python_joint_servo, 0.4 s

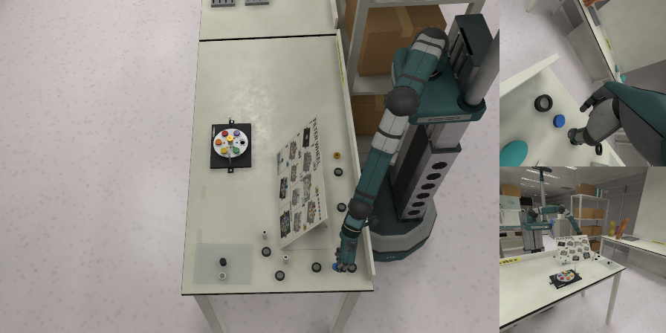R joints -60 73 75 -8 -30, 408 586 965, 32 -4 -95, 12 99 0, 24, tips 15 19 124, 15 74 125, 6 43 74. Torso joints 899. Base. Camera 649 1154 2565, 3 -52 -85, -100 4 -6
arm.servo_j([-1.041, 1.270, 1.306, -0.145, -0.523])
arm.gripper.move(0.024)
arm.move_thumb(0.015, 0.019, 0.124)
arm.move_index(0.015, 0.074, 0.125)
arm.move_middle(0.006, 0.043, 0.074)
torso.move(0.899)
base.move(0.000, 0.000, 0.000)

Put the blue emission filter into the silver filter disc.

arm.servo_j([-1.042, 1.274, 1.316, -0.171, -0.523])
arm.move_thumb(0.015, 0.020, 0.124)
arm.move_index(0.015, 0.073, 0.125)
